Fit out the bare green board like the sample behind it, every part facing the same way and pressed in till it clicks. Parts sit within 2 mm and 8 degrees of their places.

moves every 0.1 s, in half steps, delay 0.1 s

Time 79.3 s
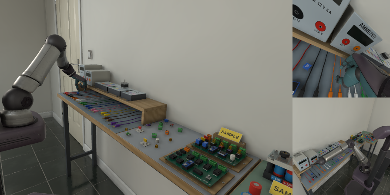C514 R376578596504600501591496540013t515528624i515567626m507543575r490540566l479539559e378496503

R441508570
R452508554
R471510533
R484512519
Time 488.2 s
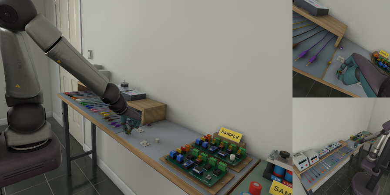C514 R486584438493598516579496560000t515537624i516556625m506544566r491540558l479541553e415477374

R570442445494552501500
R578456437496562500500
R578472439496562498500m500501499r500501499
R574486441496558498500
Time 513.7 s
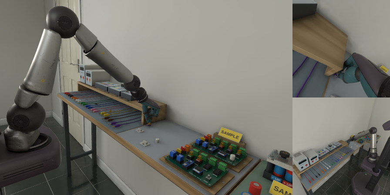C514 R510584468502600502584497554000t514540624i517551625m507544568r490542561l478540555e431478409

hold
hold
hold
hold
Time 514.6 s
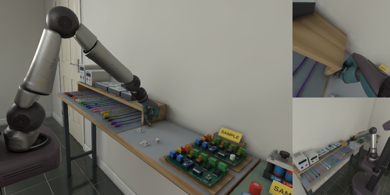C514 R510584468502600502585497553000t514540624i517550625m507544568r490542561l478540555e431478409

R498498500500500500500
R500492500
R500490500l501500500
hold
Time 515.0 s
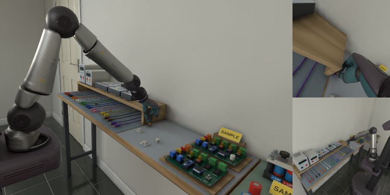C514 R510583468502600501585498552000t514540624i517551625m507544568r490542561l478540555e430478409

hold
hold
hold
R501488492510504505500t501505499i500496499
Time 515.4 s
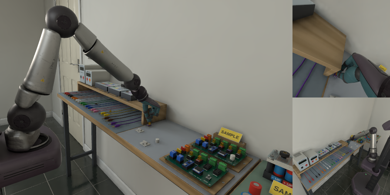C514 R510582468502600501585498553000t514540624i517551625m507544568r490542561l479540555e430478409

R501480486519506508500t501499499i499502500m500499503r500500502l500500502
R504478482525506510500t501493500i499508500m500499505r500499505l500499504
R504486482525504509500t501491500i499511500m500500505l500499504
R503500488518504506500
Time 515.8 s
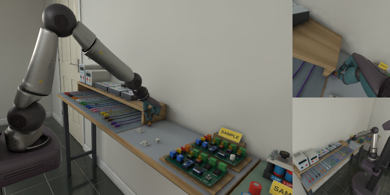C514 R510579466498599512587496550000t515536624i516555626m507543572r490541564l478539558e431478403

R501510492510502503500
Rr500500501
hold
hold
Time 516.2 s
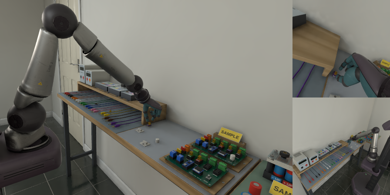C514 R511580465496598518587495548007t515531624i516562626m507544574r490541566l478539559e433479397

hold
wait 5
R498510504500506500500
R495520510500510500500
R495524512
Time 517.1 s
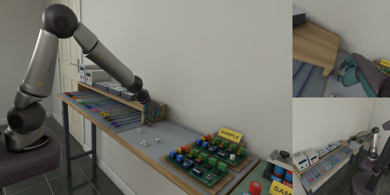C514 R511582466496598518588495547007t515531624i516562626m507544574r490541566l478539559e434479398

R495522508
R498518500500502500500
R498514498
hold
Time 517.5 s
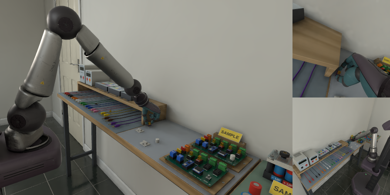C514 R510585467496598518590495544007t515531624i516562626m507544574r490541566l478539559e434480402

hold
hold
Rt500506500i500494500
hold
Rt500506500i501494500
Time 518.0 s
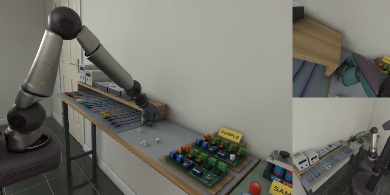C514 R510586467496598518590495544003t515534625i515560626m507544574r490541566l478539559e435480402

Rt500505500i500498500
Rt500503499i501495499
Rt501507497i502490496m500500499r500500498l501500499
Rt501511495i502485494m500500497r500500497l501500497
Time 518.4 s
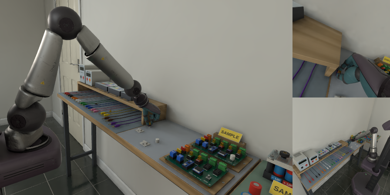C514 R510586467496598518590495544000t515537625i516557626m507544574r490541566l478539559e435480402

Rt501513495
Ri502488496m500500497r500500497l501501497
Rm500500497r500500497
Rt502513496m500500497l501501498
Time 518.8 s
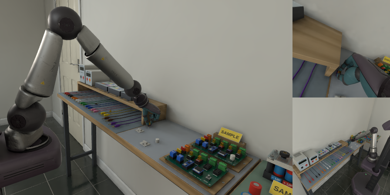C514 R510586467496598518590495544000t514537624i516556625m507544570r490540562l479540556e435480402

Rm500500497r500500497l500500498
hold
Rm500500497r500501497l500500498
R500496498
R505476486m500500497r500501498l500501498
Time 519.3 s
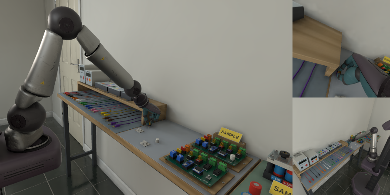C514 R510586467496598518590495544000t515537624i516556626m507544566r490541559l479540553e435480402

R515452467500498500500
R532432437500496500500
R547428408500494500500t503513495m500501499r500501499l500501499
R560444383500492500500
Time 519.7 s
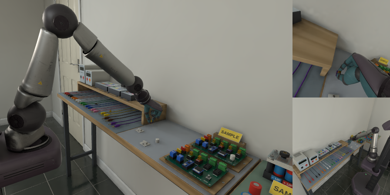C514 R513580462496598518589495545000t515537624i516556626m507544564r490541557l478541551e433479397

R567466370502492500500e518526395
R572484362502492500500e528538394
R574492359500490500500
R574498359500490500500
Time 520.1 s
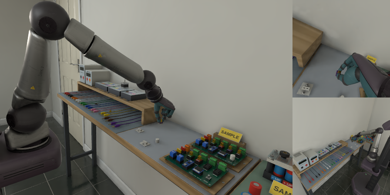C514 R524572441496598518587495549000t515536624i516556626m507545563r490542556l478542551e435482379

R572500358500490500500
R572500360500492500500
R572498360500492500500
R572498362500492500500
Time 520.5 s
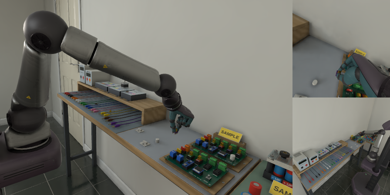C514 R537572416494598517584495554000t515536624i516556626m507545563r490542556l478542551e440491364

R570500364500492500500
R562506377500492500500
R554512395
R542522418498494498500
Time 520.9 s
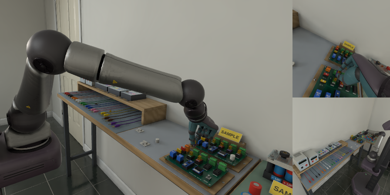C514 R550572392493598517581495559000t515536624i516556626m507545563r490542556l478542551e448503355

R530530439
R518530464
R508524481
R503514494500500500500
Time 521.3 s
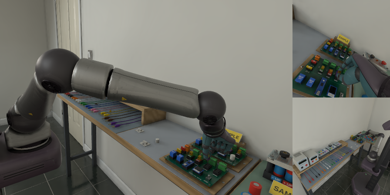C514 R556577380493598517579495561000t515536624i516556626m507545563r490542556l478542551e453512351

hold
hold
hold
hold
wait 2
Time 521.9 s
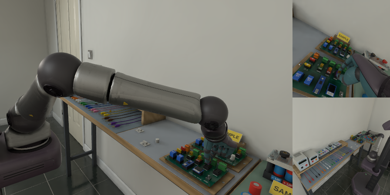C514 R557579379493598517579495561000t515536624i516556626m507545563r490542556l478542551e454513351

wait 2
R498498500500504500500
R498498500500508500500
R498500500500510498500
R498500500500510498500
R500500500500508498500
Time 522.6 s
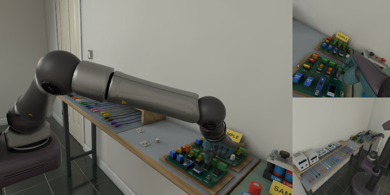C514 R557579379494598517582495557000t515536624i516556626m507545563r490542556l478542551e453512351

R500500502
R498502502
R498504502
R496504500
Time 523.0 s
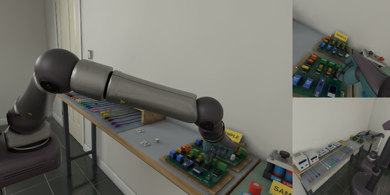C514 R557580379495598517583494555000t515536624i516556626m507545563r490542556l478542551e453511351

R498504500
hold
hold
Rt503513496r500501499
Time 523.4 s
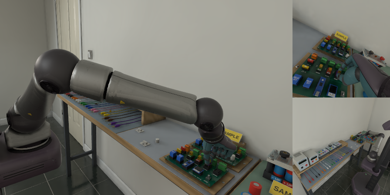C514 R557580379495598517583494555000t515536624i516555626m507545563r490542556l478542551e453511351

hold
hold
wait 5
R498502502500498500500
R498504502
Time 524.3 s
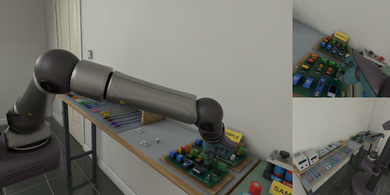C514 R557580379495598517583494555000t515536624i516555626m507545563r490543555l478542550e453512351

R498506502
R498506502
hold
R498506502
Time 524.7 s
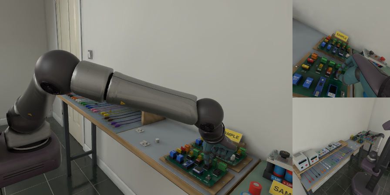C514 R557581379495598517583494556000t516536624i516555625m507545563r490543555l478542550e453512351

hold
R496508502
hold
R496508500
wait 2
R496510502
R496518500500500502500
R496524500e505514492
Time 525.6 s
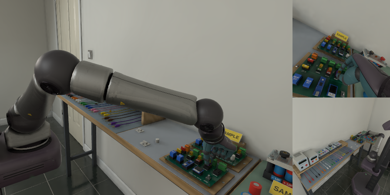C514 R557581379495598518583494556000t516537624i516555626m507545563r490543555l478542550e453512351

R496524500e505514492
Re503512492
Rt500513496
hold
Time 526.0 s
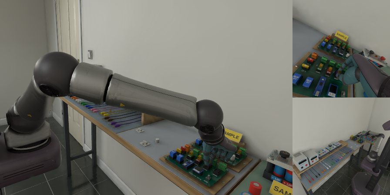C514 R557581379495598518583494555000t516537624i516555626m507545563r490543555l478542550e453513350

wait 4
R496526502
R496528500498498502500
R496532500
R496534500
R496532500
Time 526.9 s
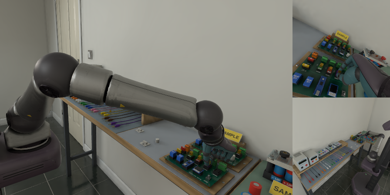C514 R557582379495598517583494556000t516538624i516556626m507545563r490543555l478542550e453513350

R496532500500500504500
hold
hold
hold
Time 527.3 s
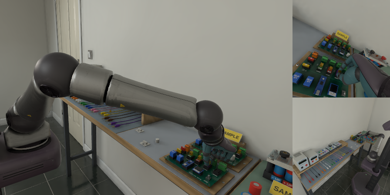C514 R557582379495598517583495556000t516538624i516557626m507545563r490543555l478542550e454513350

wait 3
R500512502500498500500
R502498504t501508497i502489496
R502494504500500498500t500503499i500496499
R500494504t500499500i500501500
Rt500498500i499504500
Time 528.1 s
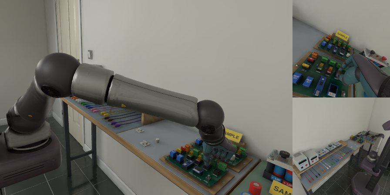C514 R557582379494598517583495556000t516536624i516556626m507545563r490543555l478542550e453513350

Rt500498500i499505500
hold
Ri500502500
hold
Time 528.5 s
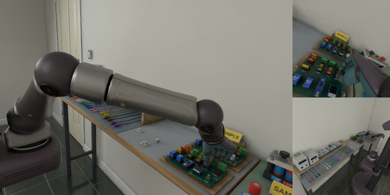C514 R558581380495598517583494556004t515534624i515561626m507545563r490543555l478542550e453513350

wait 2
R487478513498498500500t500494500i499505500m500500503r500499502l500499501
R471460531m500499507r500498506l501498505
R443456565494496495500m500499504r500499504l500498504
R419470593493496493500m499498505r500498506l501499506
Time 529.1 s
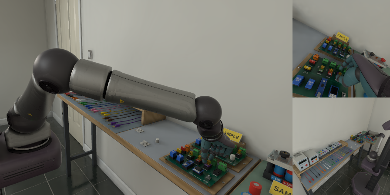C514 R556578382495598517582494556010t515530624i515565626m507545566r490542558l478541552e451510351

R401484611489494493500m499499504r500499505
R396494618489492493500m500499504r500499505l501500504
R396498618488492495500r500500502l500500502
R400502615490492495500m500501502r500500501
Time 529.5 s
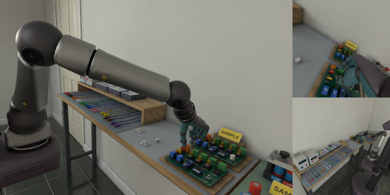C514 R541574399499599511580494559012t515528624i515567626m506543572r490540565l479539558e440495357

R409508604490494495500
R421516589492496495500
R439524570494496495500m500500501
R455532550496496498500
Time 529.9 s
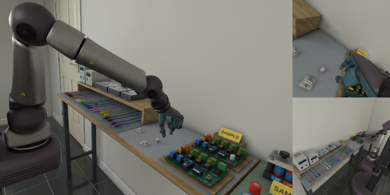C514 R525576418502600505578495563012t515528624i515567626m506543574r490540566l479539559e431485367

R471532529
R485526515
R493514505
hold
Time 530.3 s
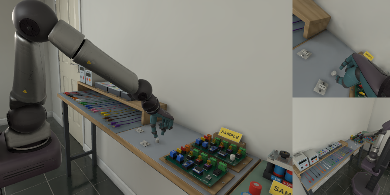C514 R519581424503600503577496564012t515528624i515567626m507543574r490540566l479539559e431484371

hold
hold
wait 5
R496510504
R493520507500500498500
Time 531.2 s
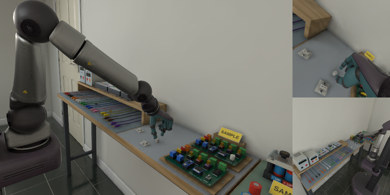C514 R519582425503600503577496564012t515528624i515567626m507543574r490540566l479539559e431484371

R493526507
R496524504
R496518502
R498512502
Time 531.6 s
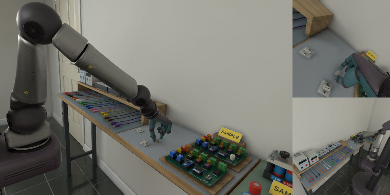C514 R518586426504600503577495564012t515528624i515567626m507543574r490540566l479539559e433485370

R498506500
hold
hold
Rt500504500i501493500
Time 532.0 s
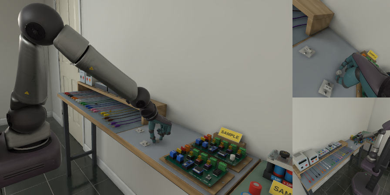C514 R518588426504600503577495564012t515528624i515567626m507543574r490540566l479539559e434485370

hold
Rt500504500i501493499
Rt500504500i501493499
Rt500499500i500498500
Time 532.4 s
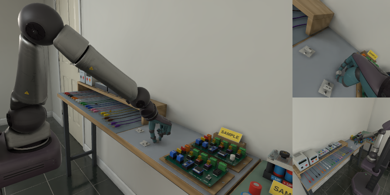C514 R518588426504600503577495564005t515531624i516560626m506543574r490540566l479539559e434485370

Rt500506498i501493498m500500499r500500499
Rt501513496i502487495m500500497r500500497l500500497
Rt502517494i503484493l501500497
Rm500500497r500500497
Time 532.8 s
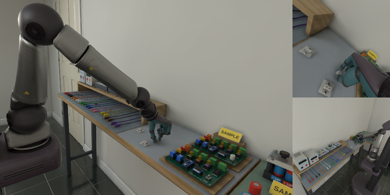C514 R518587426504600503577495564004t515532624i516557625m507543572r490540564l478539558e434485370

Rt502517494m500500497r500500497l501501498
Ri502484494m500500497l500500498
Rt502516495m500500497r500500497l500500498
Rm500500497l500500498
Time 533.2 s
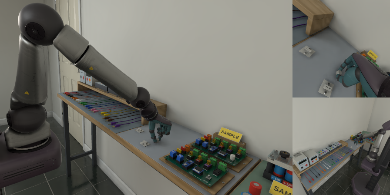C514 R518587426504600503577495564003t515533624i516558625m507543569r491540561l479540555e434485370

Rm500500497r500501497l500501498
R500496498
R505476488500506500500m500500497r499501498l500501498
R515454471500512500500
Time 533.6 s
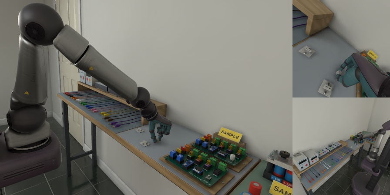C514 R518587425504600503577495564003t515532624i516558625m507544565r491541558l479541553e434485370

R532436439500522500500
R549434410500532500500m500501499r500502499l500501499
R561450385500542500500
R569470374500546500500e503498506
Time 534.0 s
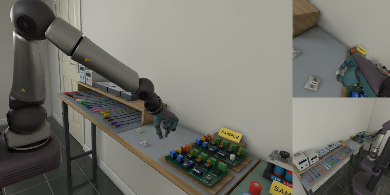C514 R525577414504600503585495552003t515532624i516558625m507544563r490542556l478542551e429482372

R573488368500550500500e520506504
R573496366500550500500
R571498370500550500500
R569498374498546500500
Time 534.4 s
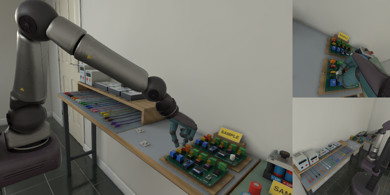C514 R538575391504600502597496525004t515532624i516558625m507545563r490543556l478542551e431483373

R563498388498542500500
R554500401498536500500
R542510422498530498500
R532518441498522498500
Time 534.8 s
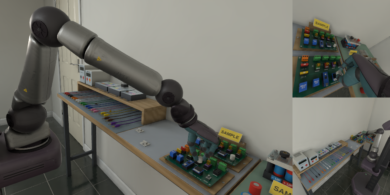C514 R549575371504600501600496500004t515532624i516558625m507545563r490543556l478542551e438486374

R520522464498514498500
R508518483500508500500
R501510494
R498504498
